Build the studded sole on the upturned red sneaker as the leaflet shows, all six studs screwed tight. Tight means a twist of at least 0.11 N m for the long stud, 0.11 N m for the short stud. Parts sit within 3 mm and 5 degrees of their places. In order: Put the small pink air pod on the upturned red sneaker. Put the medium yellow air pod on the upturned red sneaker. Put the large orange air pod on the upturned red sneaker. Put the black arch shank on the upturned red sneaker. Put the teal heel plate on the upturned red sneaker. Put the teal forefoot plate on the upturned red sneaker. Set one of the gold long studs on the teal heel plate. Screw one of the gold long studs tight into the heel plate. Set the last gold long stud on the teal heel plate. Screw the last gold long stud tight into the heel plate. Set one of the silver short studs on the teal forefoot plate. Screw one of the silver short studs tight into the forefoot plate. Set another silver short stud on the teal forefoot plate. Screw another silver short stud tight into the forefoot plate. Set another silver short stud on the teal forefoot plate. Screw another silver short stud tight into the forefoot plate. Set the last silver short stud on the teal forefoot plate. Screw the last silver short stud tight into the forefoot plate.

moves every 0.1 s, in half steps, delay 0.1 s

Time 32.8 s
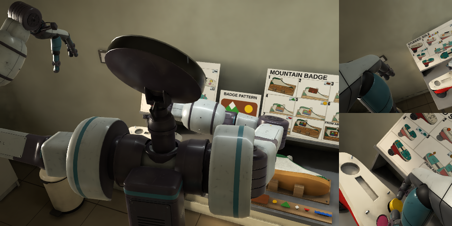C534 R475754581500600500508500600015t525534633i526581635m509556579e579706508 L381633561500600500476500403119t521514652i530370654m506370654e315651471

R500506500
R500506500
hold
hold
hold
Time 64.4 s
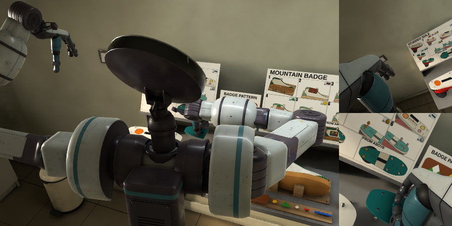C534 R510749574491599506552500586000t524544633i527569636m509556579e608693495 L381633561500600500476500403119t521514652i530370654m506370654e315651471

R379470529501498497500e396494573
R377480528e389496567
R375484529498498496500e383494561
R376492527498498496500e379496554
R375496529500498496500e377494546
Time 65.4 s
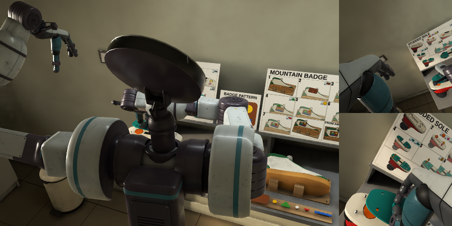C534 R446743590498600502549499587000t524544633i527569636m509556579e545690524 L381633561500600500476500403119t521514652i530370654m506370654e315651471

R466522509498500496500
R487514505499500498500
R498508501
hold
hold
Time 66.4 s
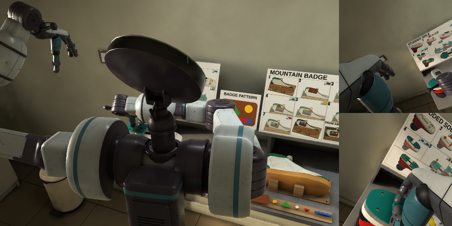C534 R439749592500600504551497586000t524544633i527569636m509556579e532692524 L381633561500600500476500403119t521514652i530370654m506370654e315651471

R500506500502500499500
R499506498
R500508500
R500510500t502509497i502490494
R500510500
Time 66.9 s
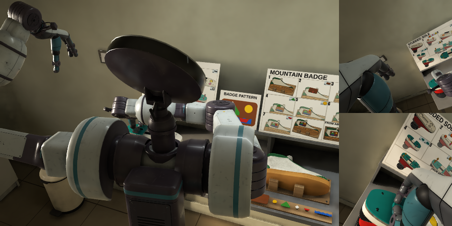C534 R439751592501600505551495586000t524544633i527569636m509556579e532693523 L381633561500600500476500403119t521514652i530370654m506370654e315651471

R500510500
hold
R500504500
R500502500
hold
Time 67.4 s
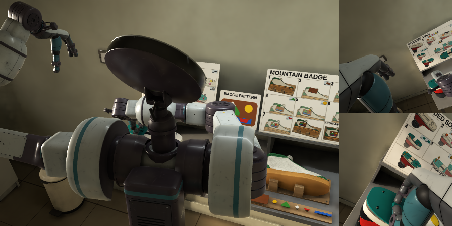C534 R439753592501600505551495586000t524544633i527569635m509556579e532694523 L381633561500600500476500403119t521514652i530370654m506370654e315651471

hold
R502486499
R502474499
R500478500497500499500
Re497490504
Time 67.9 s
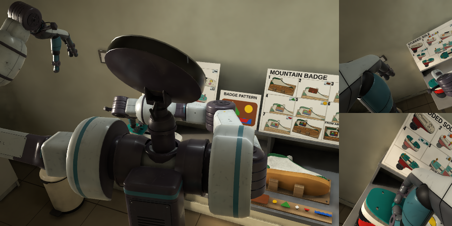C534 R439749591501600505551496586000t524544633i527569636m509556579e533693523 L381633561500600500476500403119t521514652i530370654m506370654e315651471

hold
hold
R500502500499500498500
R500504500498498496500
R500506500498498496500
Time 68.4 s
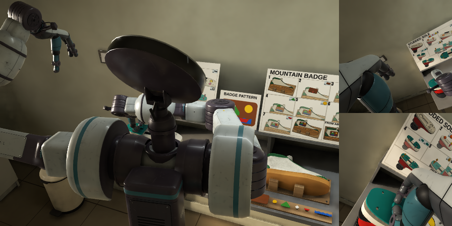C534 R439750591502600503551496586000t524544633i527569636m509556579e532692524 L381633561500600500476500403119t521514652i530370654m506370654e315652471

R501506502
R501508502
R500510500
R500510500
R500510500
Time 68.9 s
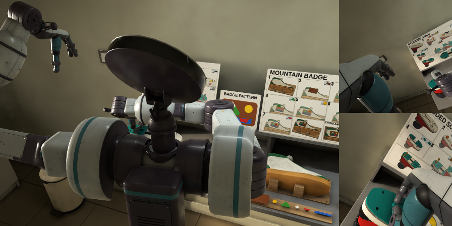C534 R439752591503600502550496587000t524544633i527569636m509556579e531692524 L381633561500600500476500403119t521514652i530370654m506370654e315652471

hold
R500504500
hold
hold
R499502498
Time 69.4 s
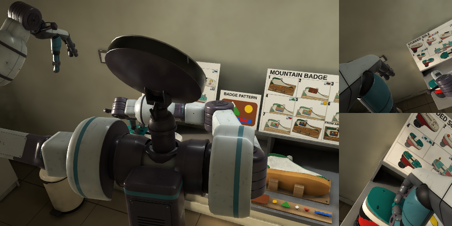C534 R439753592503600503550496587000t524544633i527569636m509556579e531693524 L381633561500600500476500403119t521514652i530370654m506370654e315652471

hold
Rt502507497i502492496
Rt501502499i501497499
Rt500499500i500501500
hold
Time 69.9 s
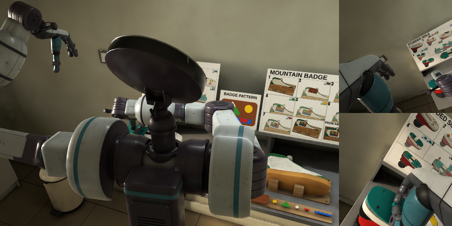C534 R439753591503600503550496586000t524544633i528569636m509556579e531693523 L381633561500600500476500403119t521514652i530370654m506370654e315652471

Rt500499500
Rt500499500i500501500
Rt500497500i499503500
Rt500494500i499507500m500499504
Rt500496500i499508500m500500507
Rt500499500i499504500m500500507
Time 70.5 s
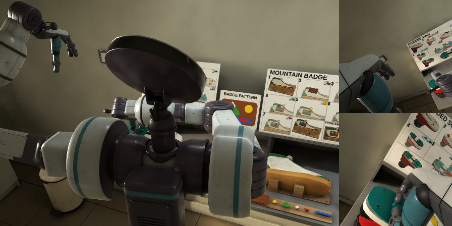C534 R439753591503600503550496587005t524540633i527574636m509556580e531693524 L381633561500600500476500403119t521514652i530370654m506370654e315652471

Rt500502500i500500499m500500507
Ri500498500m500499506
Rm500499505
hold
Rm500500502
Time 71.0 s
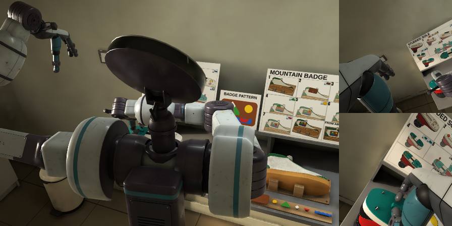C534 R439753591503600503550496587006t524540633i526577635m509554591e531693524 L381633561500600500476500403119t521514652i530370654m506370654e315652471

Rt500498500i500502500
R504494498t500494500i499506500
R509486495t500491500i499509499
R520478491499500498500t500489501i499510500
R533474485t500491502i499508500e534484504
R559474470499500498500t500495500e566486500
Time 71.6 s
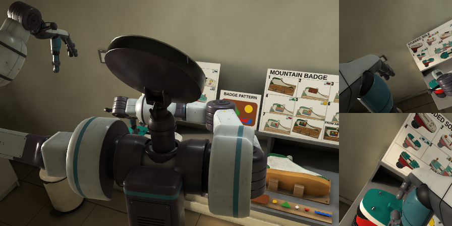C534 R441750590504600503550496587019t524531633i525586635m509554593e534692524 L381633561500600500476500403119t521514652i530370654m506370654e315652471

R591478457498500496500e595492494
R609488450496500497500e612500484
R614494447e616502478
R616500446496500497500e616504471
R614506447e612504464
